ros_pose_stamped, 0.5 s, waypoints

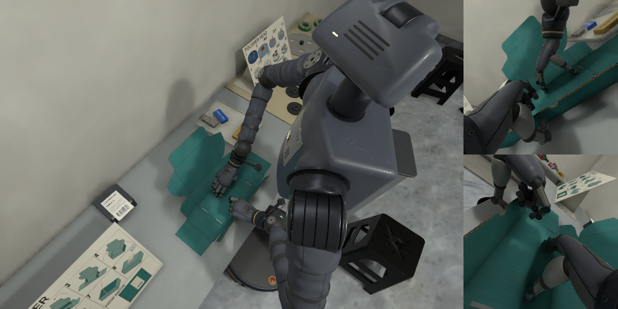R 284 -61 15, -1 6 -100, 45 89 5, 96, tips 15 -11 123, 21 105 124, 4 105 126, -13 107 122, -28 104 102. L 218 37 49, 30 -13 -95, -87 37 -33, 30, tips 16 -16 107, 16 -78 108, 6 -43 75, -10 -40 66, -21 -39 60. Base. Camera 219 408 1077, 7 -52 -85, -97 -23 6
right_pose: {position: {x: 0.2841, y: -0.0607, z: 0.0153}, orientation: {x: -0.229, y: -0.973, z: -0.029, w: 0.013}}
right_gripper: {position: 0.0960}
right_thumb: {thumb_x: 0.0152, thumb_y: -0.0114, thumb_z: 0.1232}
right_index: {index_x: 0.0208, index_y: 0.1054, index_z: 0.1239}
right_middle: {middle_x: 0.0041, middle_y: 0.1047, middle_z: 0.1261}
right_ring: {ring_x: -0.0125, ring_y: 0.1067, ring_z: 0.1216}
right_little: {little_x: -0.0282, little_y: 0.1044, little_z: 0.1022}
left_pose: {position: {x: 0.2179, y: 0.0374, z: 0.0487}, orientation: {x: -0.544, y: 0.822, z: -0.139, w: 0.089}}
left_gripper: {position: 0.0297}
left_thumb: {thumb_x: 0.0157, thumb_y: -0.0161, thumb_z: 0.1068}
left_index: {index_x: 0.0160, index_y: -0.0782, index_z: 0.1075}
left_middle: {middle_x: 0.0060, middle_y: -0.0434, middle_z: 0.0746}
left_ring: {ring_x: -0.0096, ring_y: -0.0400, ring_z: 0.0663}
left_little: {little_x: -0.0214, little_y: -0.0392, little_z: 0.0598}
base: {forward: 0.0000, left: 0.0000, turn_left: 0.000}

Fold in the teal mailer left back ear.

right_pose: {position: {x: 0.2797, y: -0.0636, z: -0.0032}, orientation: {x: -0.229, y: -0.973, z: -0.010, w: 0.024}}
right_gripper: {position: 0.0867}
right_thumb: {thumb_x: 0.0174, thumb_y: 0.0078, thumb_z: 0.1275}
right_index: {index_x: 0.0208, index_y: 0.1055, index_z: 0.1239}
right_middle: {middle_x: 0.0051, middle_y: 0.0956, middle_z: 0.1281}
right_ring: {ring_x: -0.0126, ring_y: 0.1067, ring_z: 0.1216}
right_little: {little_x: -0.0282, little_y: 0.1043, little_z: 0.1022}
left_pose: {position: {x: 0.2743, y: 0.1070, z: 0.0839}, orientation: {x: -0.513, y: 0.856, z: -0.060, w: -0.023}}
left_gripper: {position: 0.0296}
left_thumb: {thumb_x: 0.0158, thumb_y: -0.0164, thumb_z: 0.1063}
left_index: {index_x: 0.0152, index_y: -0.0774, index_z: 0.1071}
left_middle: {middle_x: 0.0063, middle_y: -0.0439, middle_z: 0.0743}
left_ring: {ring_x: -0.0096, ring_y: -0.0400, ring_z: 0.0664}
left_little: {little_x: -0.0212, little_y: -0.0392, little_z: 0.0600}
base: {forward: 0.0002, left: 0.0000, turn_left: 0.000}
